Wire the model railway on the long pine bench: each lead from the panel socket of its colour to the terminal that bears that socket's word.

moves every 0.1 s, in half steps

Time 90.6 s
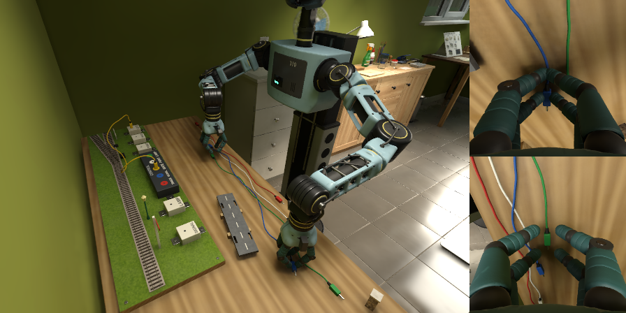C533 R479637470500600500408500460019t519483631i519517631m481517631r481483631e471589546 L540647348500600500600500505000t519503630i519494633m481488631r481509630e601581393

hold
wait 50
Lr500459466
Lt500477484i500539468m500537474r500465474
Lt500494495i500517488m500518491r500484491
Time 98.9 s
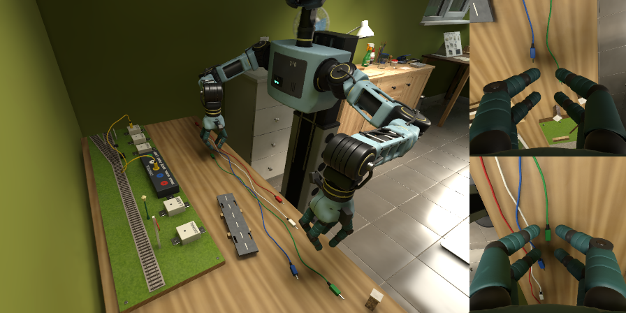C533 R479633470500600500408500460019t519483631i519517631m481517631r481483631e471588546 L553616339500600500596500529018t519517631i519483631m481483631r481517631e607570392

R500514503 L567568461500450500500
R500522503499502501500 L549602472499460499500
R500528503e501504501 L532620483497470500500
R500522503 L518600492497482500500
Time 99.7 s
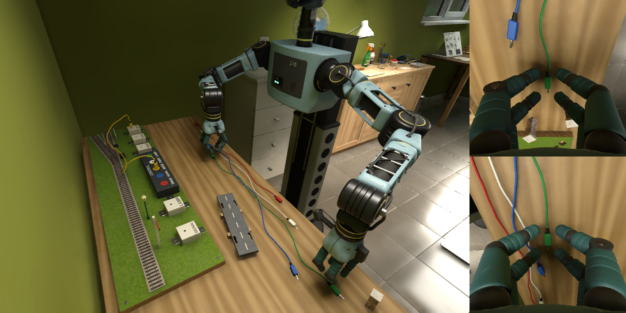C533 R479637470500600500408500460019t519483631i519517631m481517631r481483631e471589546 L561637334500600500586500551018t519517631i519483631m481483631r481517631e610573393

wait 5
R500498503
hold
hold
R502518504 L502520504500498500500
R502538504500498500500 L501540501500496500500e487512499
R502550504 L501552501
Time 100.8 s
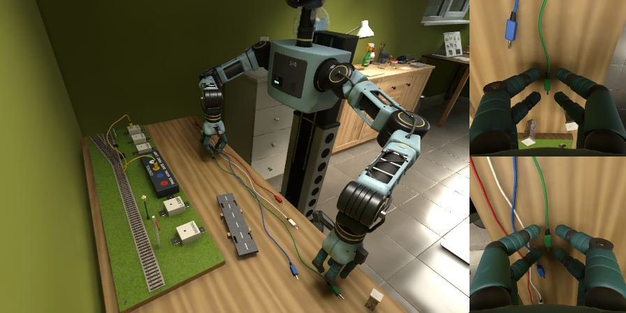C533 R479639470500600500408500460019t519483631i519517631m481517631r481483631e471590546 L561639334500600500586500552018t519517631i519483631m481483631r481517631e609574393

R500548503 L501548501
R500542503500498500500 L501540501
R502534504 L502534504
R502522504 L502522504
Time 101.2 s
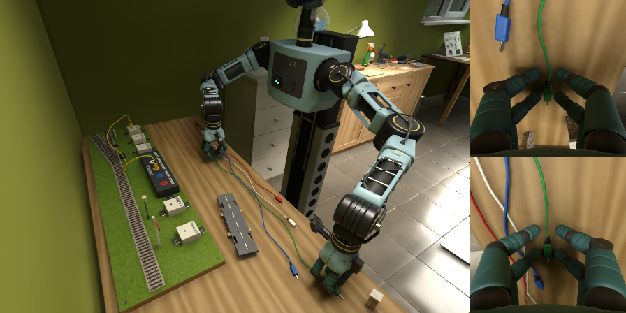C533 R479646470500600500409500459019t519483631i519517631m481517631r481483631e473592547 L561647334500600500585500553018t519517631i519483631m481483631r481517631e608577393

hold
hold
hold
hold
Rt500504500i500496500m500495500r500504500 Lt500495500i500505500m500504500r500495500
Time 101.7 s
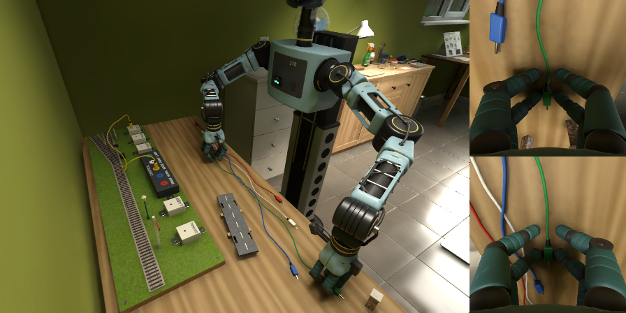C533 R479648470500600500409500459019t519483631i519517631m481517631r481483631e473593547 L561648334500600500585500553018t519517631i519483631m481483631r481517631e607577393

R500500500
Rt500504500r500504500 L499498501t500494500i500505500m500504500r500495500
Rt500504500i500496500m500495500r500504500 Lt500494500i500505500m500504500r500495500
Rt500504500i500496500m500495500r500502500 Lt500494500i500505500m500504500r500495500
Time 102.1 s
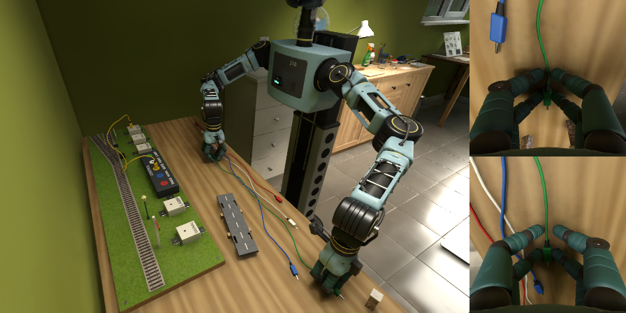C533 R479648470500600500409500459010t519488631i519513631m481513631r481486631e473593546 L561648334500600500585500553006t519511631i519488631m481486631r481512631e607577393

Rt500504500i500496500m500501500r500499500 Lt500494500i500505500m500499500r500499500
Rt500504501i500496501m500501500 Lt500494500i500505500m500499500
Rt500504501i500496501 Lt500494500i500505500r500500499
Rt500505500i500496500 Lt500494499i500507499
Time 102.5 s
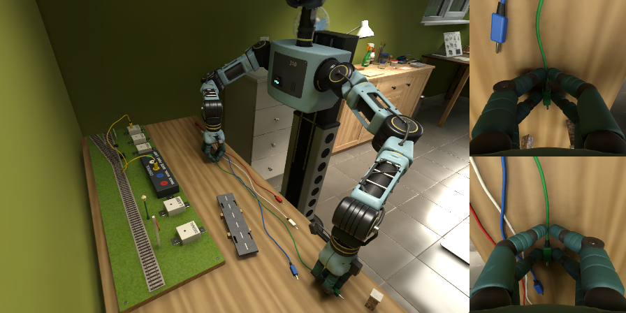C533 R479648470500600500409500459000t519493632i519509631m481513632r481485631e473593546 L561648334500600500585500553000t519506632i519491632m481485632r481512632e607577393

Rt500506500i500494500 Li500508499
Rt500506499i500494499 Li500505498m500503499r500497499
Ri500493499 Lt500484491i500523487m500521490r500480490
Rt500508496i500489495m500491496r500508497 Lt500473482i500537472m500536477r500465477
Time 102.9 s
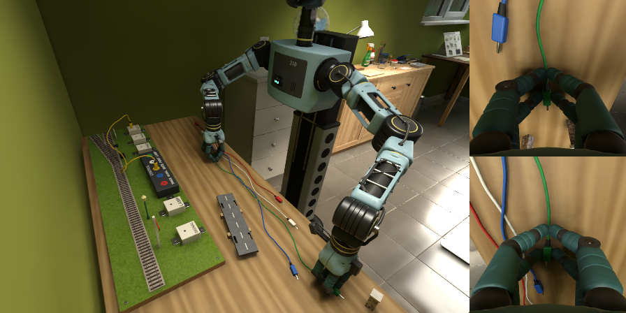C533 R479648470500600500409500459000t519495633i519508633m481513632r481485631e473592546 L561648334500600500585500553000t519505632i519492633m481487631r481511631e607577393

Rt500520488i500471482m500473485r500526486 Lt500466474i500545459m500543466r500457465
Rt500530479i500459466m500460471r500539473 Lt500468475
Rt499532475i500456459m500458465r500542467 Lr500459466
Ri500456460m500459466r500541468 Lt500469477
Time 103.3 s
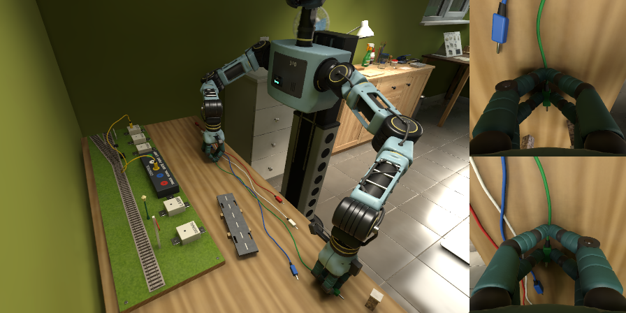C533 R479648470500600500409500459000t519497631i519506632m481509630r481488630e473593546 L560648334500600500585500553000t519502631i519493632m481488630r481509630e607577393

Rt500531477
hold
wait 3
R500480503 L502482504
R501458501497500500500 L502458504497500500500
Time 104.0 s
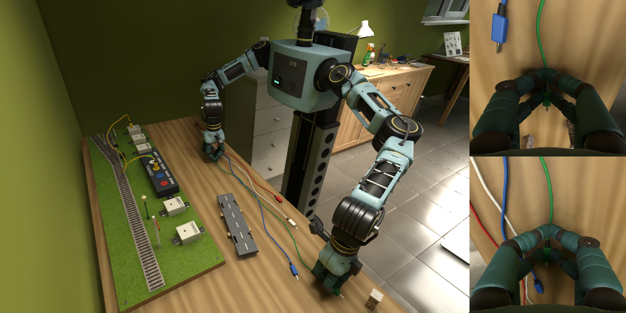C533 R479647470500600500409500459000t519498631i519506632m481509630r481488630e473592547 L560647334500600500585500553000t519502631i519493632m481488630r481509630e607577393

R501424501484496497500 L500422506492506503500
R501398501468490490500 L500394508483514507500
R503382503450486484500 L501378511475516513500
R502380504438484479500 L499376513468514517500
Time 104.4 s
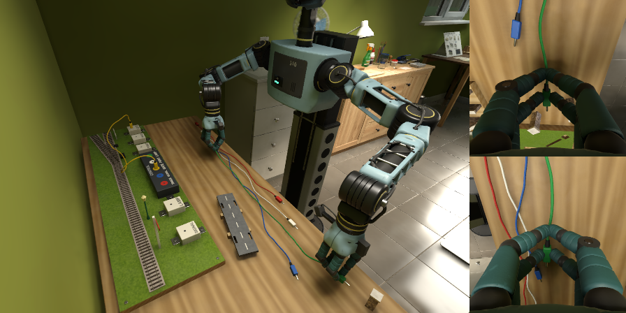C533 R480632469505598483411497455000t519498631i519507632m481509630r481488630e471590553 L560632334496599491588508547000t519502631i519493632m481488630r481509630e614569394

R500386503431484476500 L498384514469504523500
R500398503429486471500e503502605 L498394514472496529500e564392536
R499410501429488469500 L499408513478486537500e558402543
R499420501429492466500 L501418511484478545500
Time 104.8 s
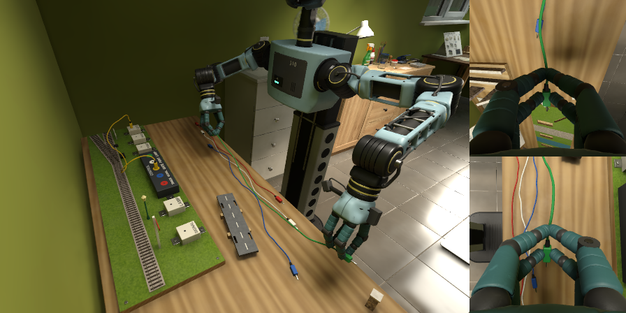C533 R480616469521584450414492450000t519498631i519507632m481509630r481488630e471590568 L559616336481595475584529546000t519502631i519493632m481488630r481509630e625551399

R496432502428496463500 L498430511490470553500
R490440502430502462500 L494438510495466560500
R483450501430508462500 L485448508501464565500
R476458500431516460500 L478454507505464566500
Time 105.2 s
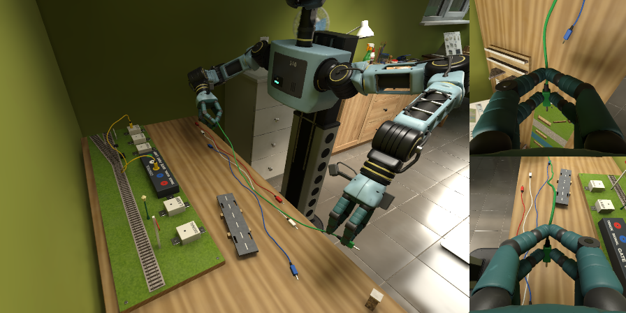C533 R479606468535554424412492453000t519498631i519507632m481509630r481488630e476594581 L557606337458585468562553558000t519502631i519493632m481488630r481509630e633542406

R469466499434524460500 L469462507508464566500
R463474499437532460500 L464466508509466565500
R459478501441538458500 L458472508511468560500
R456484501445544456500 L455476508512470556500
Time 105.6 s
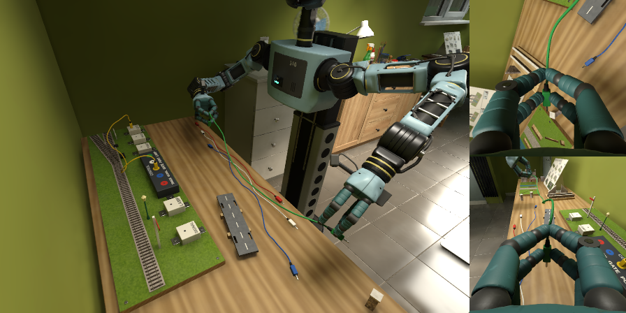C533 R474601467530518406405498469000t519498631i519507632m481509630r481488630e485602588 L551601338438569462529565570000t519502631i519493632m481488630r481509630e637541410

R453488501451548456500 L451480507513472549500
R452492500454550456500 L447484509513474546500
R446494500458554454500t499530477 L440486508514478542500
R442494499461556454500 L433488510514480542500
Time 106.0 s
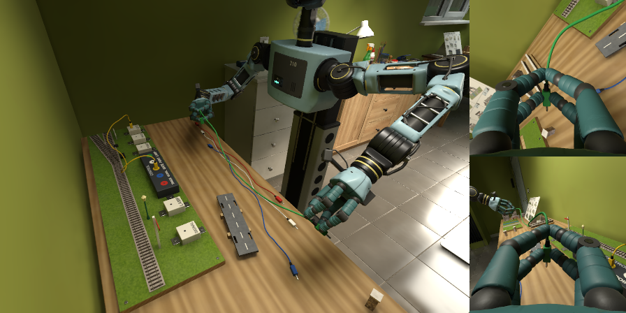C533 R466598466505490401402516493000t519498630i519507632m481509630r481488630e498613588 L542599338428555458503563577000t519502631i519493632m481488630r481509630e637542410

R432496498465558455500 L420490509515482543500
R422496497472560462500 L408490510518482549500
R409496497486558477500 L393492512524482554500
R402496496500554494500 L386494514529482561500
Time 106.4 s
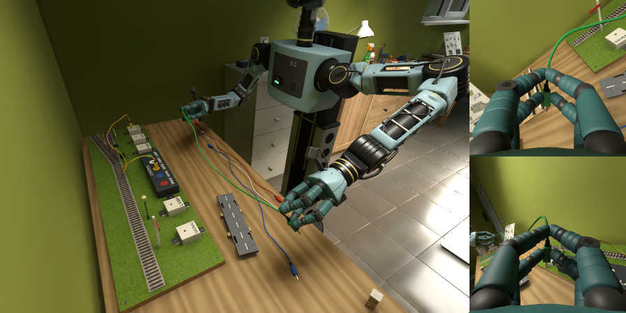C533 R453597465473479406408534519000t519498630i519507632m481509630r481488630e507620583 L528597339420540455480552583000t519502631i519493632m481488630r481509630e630542404

R401494494514548515500 L385496512535480563500
R404494497523544526500e387424512 L390498512538478566500
R409494500529540531500e387414509 L400498510541476566500
R414498501529538528500e404418500 L407500508540478563500
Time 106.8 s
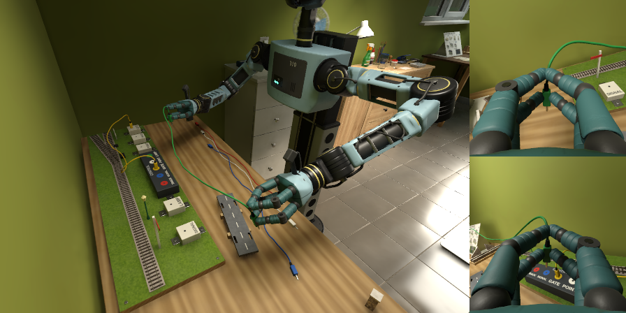C533 R438596464454484413412520542000t519498630i519507632m481509630r481488630e492611584 L510596341415521452457523587000t519502631i519493632m481488630r481509630e622553397

R415498502528540522500e418428486 L410500508531484549500
R412500499528542517500e433440473 L404500508519490536500
R405500496532550510500e441452452 L388502515507496525500
R398504492534558504500e446460431 L371504524498502517500
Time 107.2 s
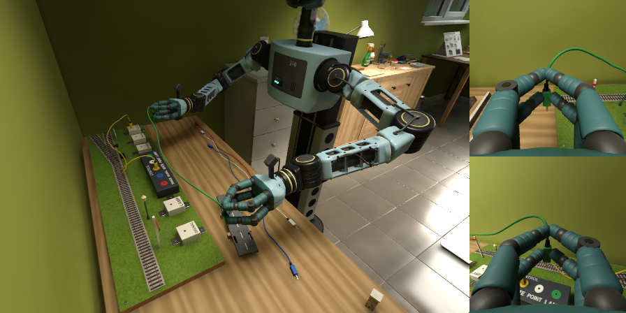C533 R424596464436491424423504564000t519498630i519507632m481509630r481488630e481601581 L495597341415510449449504586000t519502631i519493632m481488630r481509630e615574395

R403508489534560498500 L359508543494504513500
R417512485528558496500 L359510562492504509500
R444514482519548493500 L370514585495502506500
R469516481512536492500 L384516606
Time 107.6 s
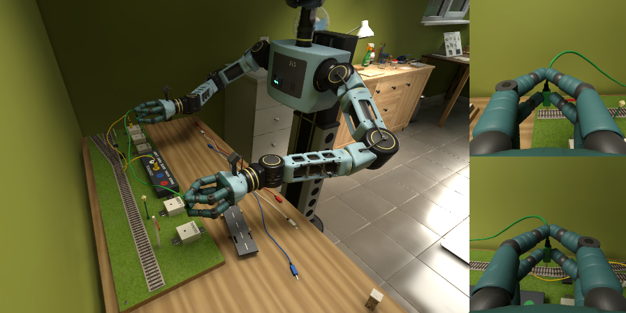C533 R410598462416502445445495584000t519498630i519507632m481509630r481488630e475598568 L474599350414504449450503586000t519502631i519493632m481488630r481509630e598588396

R495518479508522494500 L402520622499500501500
R513524479505510494500 L417526629500498497500
R521532479504502493500 L428536632502498494500
R526544480505500491500 L434546631505500491500
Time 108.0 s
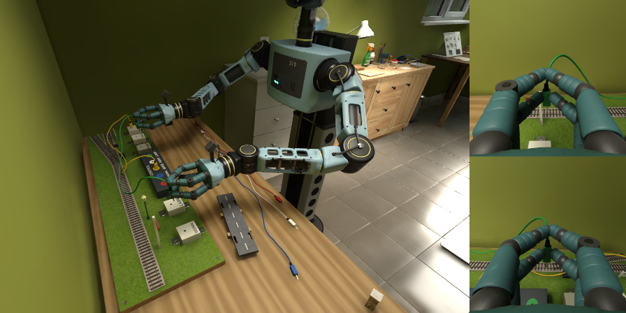C533 R411603459413507451451494587000t519498630i519507632m481509630r481488630e476600561 L461604370414506448449504586000t519502631i519493632m481488630r481509630e586596399

R527558481505498491500 L443562621506500490500
R525570484505498491500 L450572608506500490500
R519572488504498493500 L461574586505500491500
R515568492 L471570565
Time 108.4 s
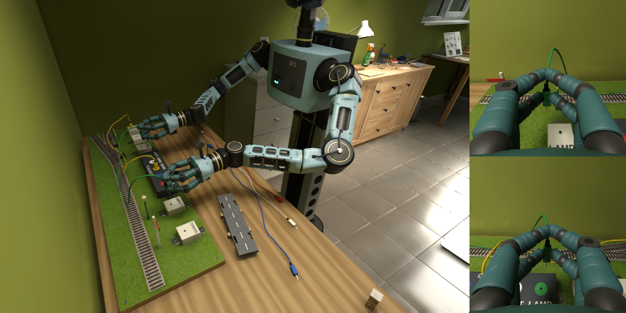C533 R414613456414512451450494586000t519498630i519507632m481509630r481488630e478603558 L453615386415512449449503586000t519502631i519493632m481488630r481509630e577602406

R512558495 L483558543
R508546497 L489546528
R506530500 L494528516
hold
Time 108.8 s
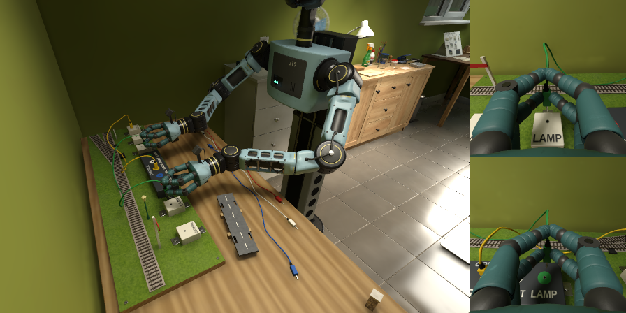C533 R415620455414513450449494586000t519498630i519507632m481509630r481488630e481606557 L451622390415513449449503586000t519502631i519493632m481488630r481509630e574606410

L502506504
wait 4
R501498501
hold
L501498499
hold
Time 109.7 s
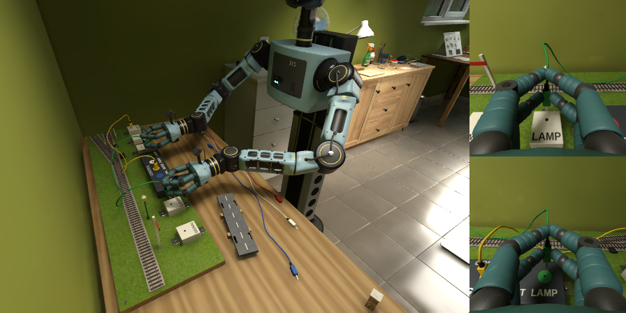C533 R415621455414513450449494586000t519498630i519507632m481509630r481488630e481606557 L451623390415513449449503586000t519502631i519493632m481488630r481509630e574607411

hold
hold
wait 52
R504512501e500500497 L504510504
R507526501499500501500e504504496 L507524504
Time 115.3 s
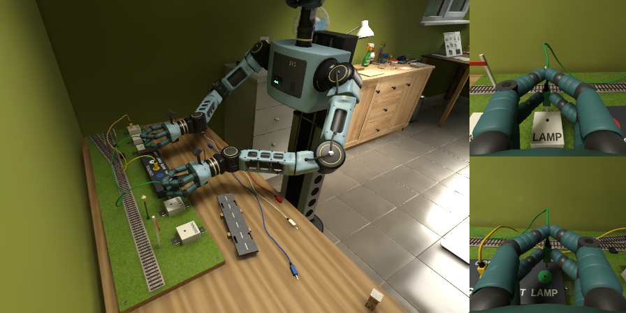C533 R415621455414513450449494586000t519498630i519507632m481509630r481488630e481606557 L451623390415513449449503586000t519502631i519493632m481488630r481509630e574607411

R507534501 L507532504501500501500
R504532501 L504530504
R504528501 L503526503
R503522503 L503520503
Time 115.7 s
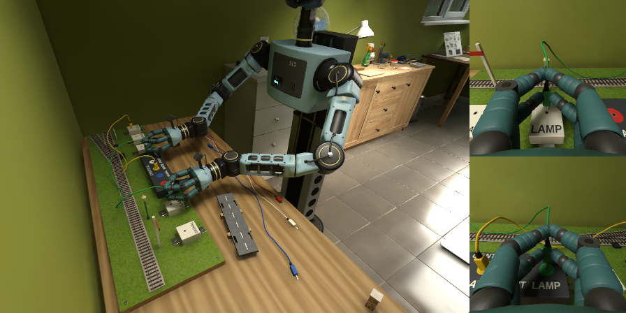C533 R416626455414512450449494586000t519498630i519507632m481509630r481488630e482607556 L452628390415513449449503586000t519502631i519493632m481488630r481509630e574609412

R503514503 L503514503
L503506503
hold
hold
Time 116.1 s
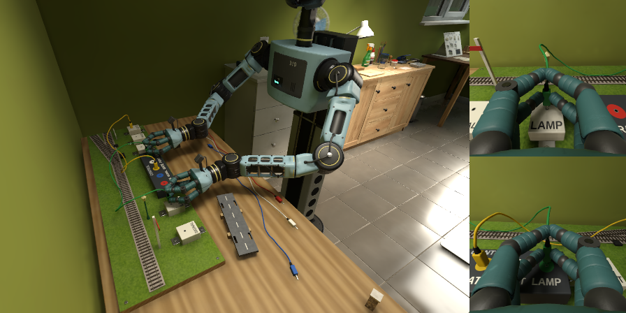C533 R416628455414512450449494586000t519498630i519507632m481509630r481488630e482608555 L452630390415512449449503586000t519502631i519493632m481488630r481509630e574609413

hold
hold
hold
R504510504 L503506503
R507516504 L504514504
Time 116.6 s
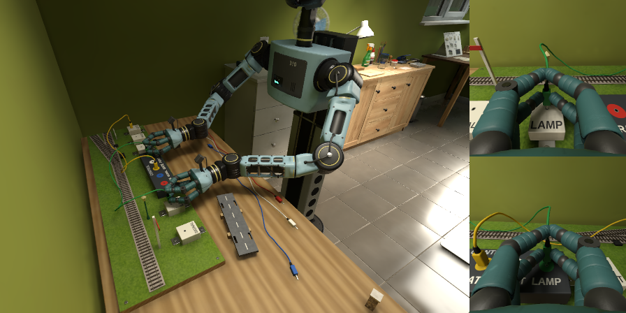C533 R416628455414512450449494586000t519498630i519507632m481509630r481488630e483608555 L452630390415512449449503586000t519502631i519493632m481488630r481509630e574609413

R509522505 L506520505
R506526505 L507524507
R504528504 L504524504
R501530501 L503528503
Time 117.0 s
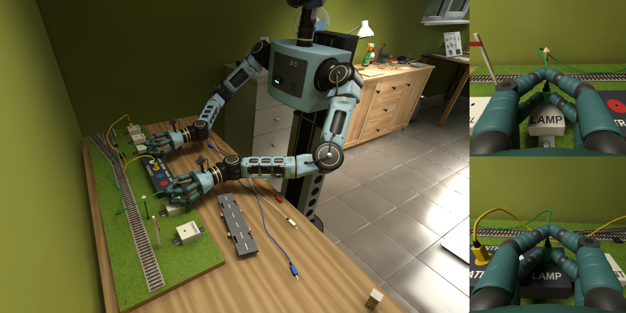C533 R417630456414511450450494586000t519498630i519507632m481510630r481488630e483608555 L453632391415511449449503586000t519502631i519493632m481488630r481509630e574610414

hold
Rt500529478 L500524500
hold
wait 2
R501506501 L501504501
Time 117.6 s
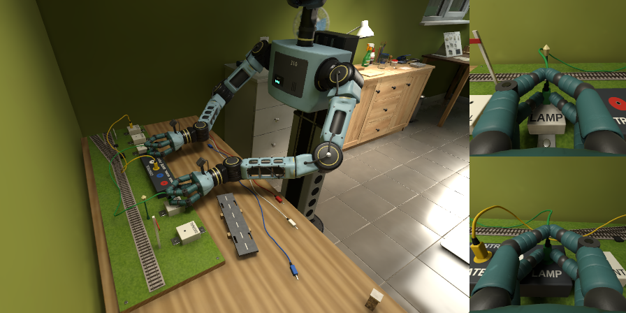C533 R417631456414510450450494586000t519498630i519507632m481510630r481489630e484609555 L453633391415511449449503586000t519502631i519493632m481488630r481509630e574611415

R503494503 L503494503
R503492503 L503492503
hold
R504496504 L504496504
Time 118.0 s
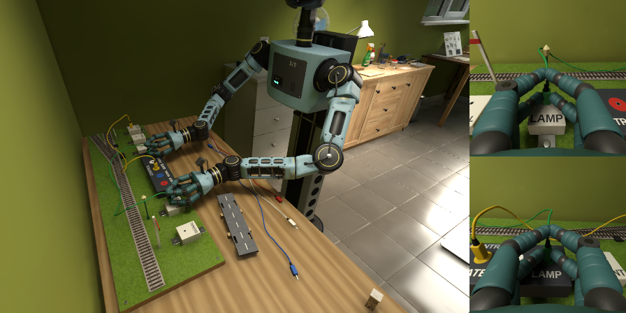C533 R417630456414512450449494586000t519498630i519507632m481510630r481488630e483609556 L453632391415512449449503586000t519502631i519493632m481488630r481509630e575610414

R504498504 L504498504
hold
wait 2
R506500503t500526481i500459465m500462471r500538472 L504500504t499473480i500541465m500539471r500462470
R506502503t500511492i500476483m500477486r500524487 L504502504t500488491i500524483m500525486r500477486
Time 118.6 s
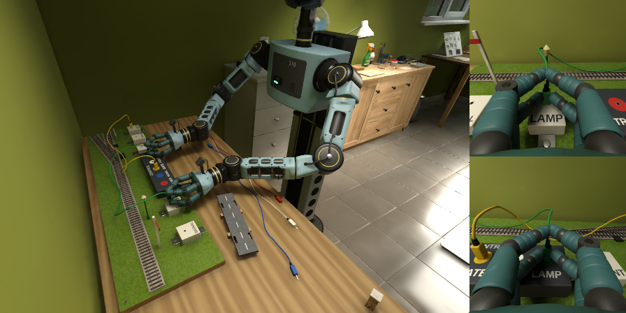C533 R417630456414512450449494586000t519498630i519507632m481510630r481488630e484609556 L453632391415512449449503586000t519502630i519493632m481488630r481509630e575610414

Rt500492499i500500496m500499498r500503498 L506502505t500508499i500500496m500504498r500499498
R507502504t500485501i500510499m500507501r500495501 Lt500515501i500490499m500495501r500508501
R507500507t500485502m500508501r500494501 L507500507t500515502m500495501r500508501
R509498508t500491502i500510502m500507501 L510498506t500509501m500495500r500508501
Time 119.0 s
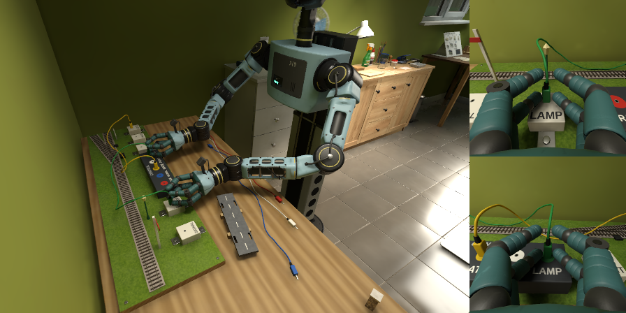C533 R418631456414512450449494586015t519483631i519514631m481516631r481484631e484609556 L454633391415512449449503586015t519517631i519486631m481484631r481516631e575611414

R516492512t500498501i500504501m500503501r500497501 L518492510t500502500m500498500r500503501
R526488515499498501500r500499500 L526486515497502500500
R540476525499488504500t500501500m500499500e493494550 L541476523489512498500m500501500r500499500
R549466533498476509500r500501500e489484573 L551464530478522494500
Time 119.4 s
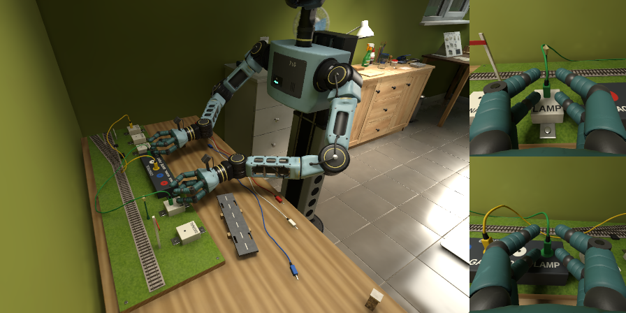C533 R422629458415511448447494585018t519483631i519517631m481518632r481482631e484609560 L458631394414512451451505587017t519517631i519483631m481482631r481518631e579610413

R546458533498462511500 L550458528465536491500
R538458529498454514500 L542458524456546490500
R528458522499448516500 L534458516448554489500
R521460519502446515500 L528458511445556486500
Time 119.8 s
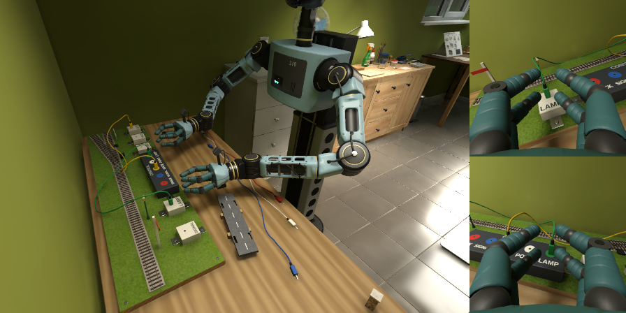C533 R428622462429505429429490570018t519483631i519517631m481517631r481483631e482605573 L464624398405507470473528592017t519517631i519483631m481483631r481517631e589604405

R519460517505444512500 L524460506442554483500
R519462517508446512500 L527462500441552479500
R521464519509448508500 L532464494441550476500
R524468521512450505500 L539466486439548475500
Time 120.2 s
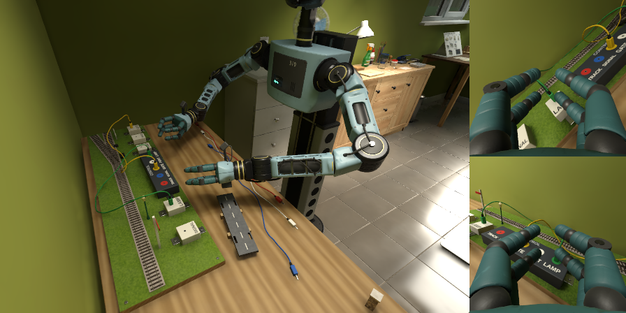C533 R432616464452504413413483547018t519483631i519517631m481517631r481483631e480598583 L468618398401512494502557582017t519517631i519483631m481483631r481517631e596593398

R530472524511452499500 L548470479439548472500
R536476526509454492500 L559472470439546470500
R540478530509454490500 L570474461437544468500
R546482536509454490500 L579476450439542467500
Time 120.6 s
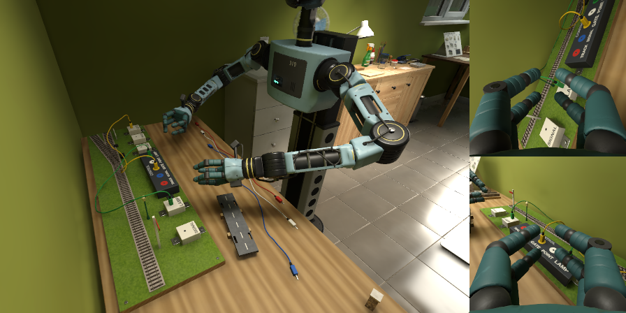C533 R438613468475511404404484523018t519483631i519517631m481517631r481483631e483598590 L477615394405528511530578556017t519517631i519483631m481483631r481517631e603582394

R550484537518450498500 L587480444441540464500
R555486538529444504500 L594484439442538459500
R557488538540444512500 L600488433445534456500
R558492541550444516500 L604490429448528453500
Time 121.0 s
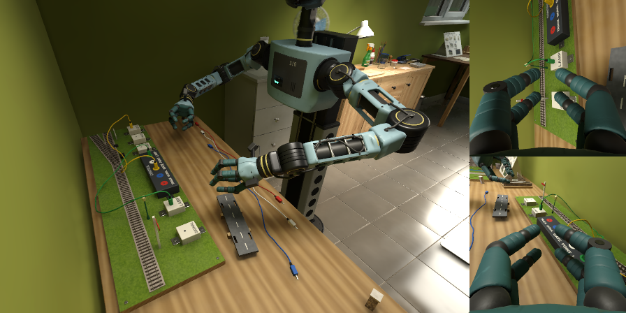C533 R447611473502526403402481493018t519483631i519517631m481517631r481483631e483595593 L491613384416551517554581522017t519517631i519483631m481483631r481517631e610573393

R560496540556450518500 L608494424452522452500
R562500542563454519500 L610496421455516449500
R565504542568462523500 L613500418460510446500
R566506543571468526500 L614504417463504443500
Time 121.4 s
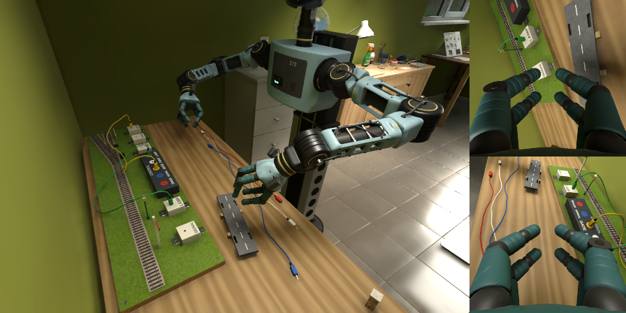C533 R457612479520557420409479463018t519483631i519517631m481517631r481483631e478586594 L508613372434575509575566499017t519517631i519483631m481483631r481517631e616565394

R565512542572476527500 L613510418467500441500
R563520540573480530500 L610518421473498441500
R562530536574486531500 L605528425479494439500
R559540533574488534500 L598538426486490437500
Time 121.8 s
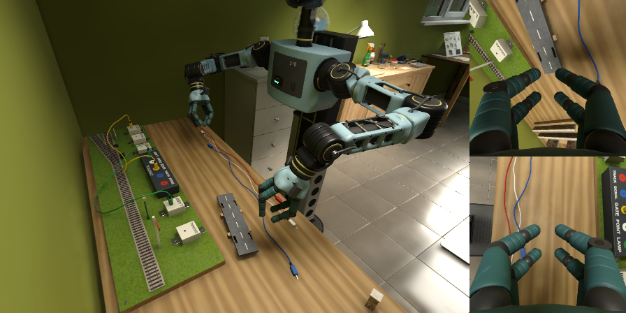C533 R467617486516585450417484447018t519483631i519517631m481517631r481483631e473581589 L525617360460591496591540491017t519517631i519483631m481483631r481517631e617563394

R554552529574492534500 L590552433495486437500
R550568525574494531500 L580568440504484439500
R541590520569496524500 L565590451511482446500
R531604514559498518500e488524406 L549604466515482457500
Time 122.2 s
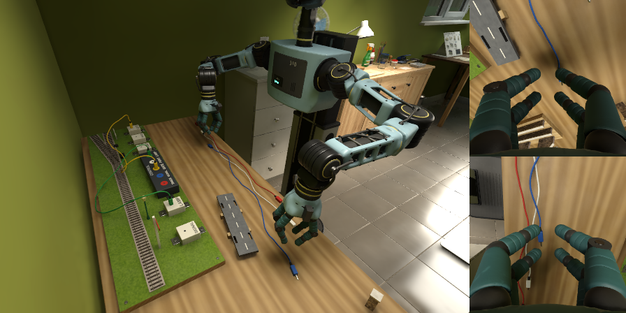C533 R474629491503599486421494440018t519483631i519517631m481517631r481483631e469582576 L537628350490599496599510499017t519517631i519483631m481483631r481517631e610569392

R520582510542500510500 L530584481511486470500
R510548506 L517552493
R506518505509500502500
hold
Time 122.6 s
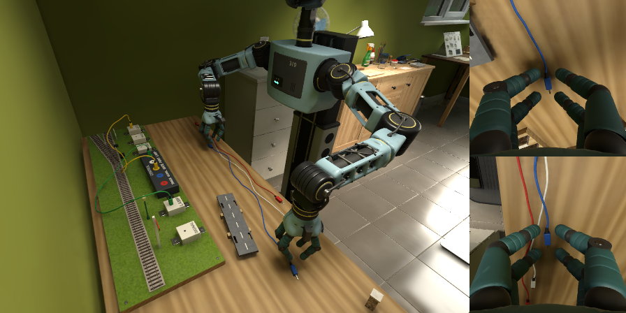C533 R476637491500600500421500439018t519483631i519517631m481517631r481483631e468584568 L540637348500600500600500504017t519517631i519483631m481483631r481517631e604574392

hold
hold
hold
hold
L500496503
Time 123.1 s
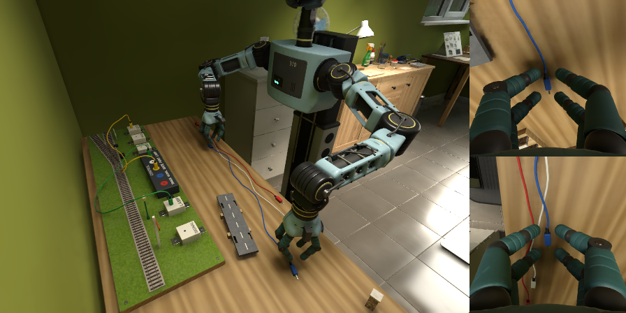C533 R476637491500600500421500439018t519483631i519517631m481517631r481483631e468584568 L540637348500600500600500504017t519517631i519483631m481483631r481517631e603574392

hold
R500500503 L499498501
hold
hold
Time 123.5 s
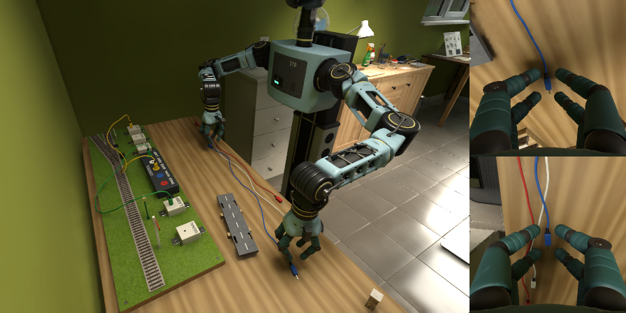C533 R476637491500600500421500439018t519483631i519517631m481517631r481483631e468584568 L540637348500600500600500504017t519517631i519483631m481483631r481517631e603574392

L500498503
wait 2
R502520504500496500500 L499518499500482500500e490502499
R500542506500494500500 L496540496500468500500
R500552506 L496550496500464500500
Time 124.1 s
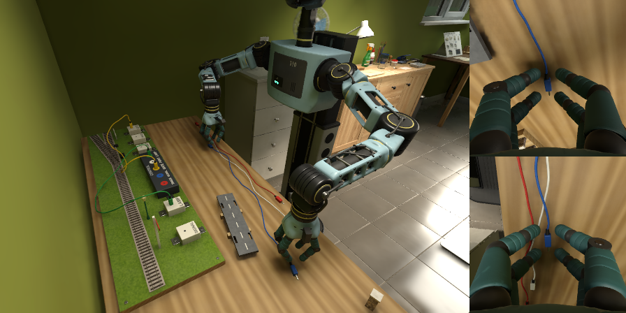C533 R476639492500600500421500438018t519483631i519517631m481517631r481483631e468585568 L540639348500600500599500511017t519517631i519483631m481483631r481517631e602575392

R500550506 L497548497500474500500
R500542503 L499540501500486500500
R502536504 L501532501
L503522503
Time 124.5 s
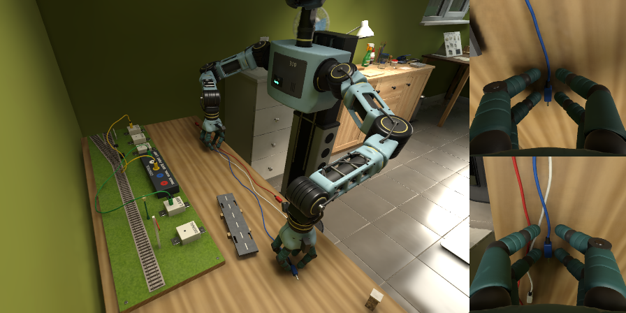C533 R476647492500600500422500437018t519483631i519517631m481517631r481483631e469587568 L539647347500600500598500522017t519517631i519483631m481483631r481517631e600577392

R500512503
hold
L500500503
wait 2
Rt500506500i500494500m500494500r500505500 Lt500495500i500505500m500505500r500495500
